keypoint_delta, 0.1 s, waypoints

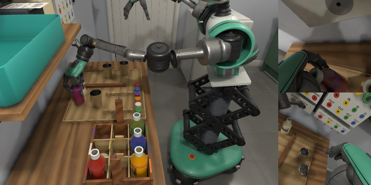R -12 271 1046, 0 100 0, -99 0 17, 96, tips 15 -12 123, 21 106 124, 4 106 125, -13 107 122, -28 104 102. L -306 518 774, 1 100 0, 67 -1 74, 46, tips 15 -16 124, 24 -77 126, 7 -77 125, -9 -40 58, -21 -40 53. Base. Camera 641, 0 58 81, 100 0 0

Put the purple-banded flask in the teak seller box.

R502500500499500499499500499 L521474462491499490510499511t502474494i498514498m500513497r500500500l500500500 B500500500
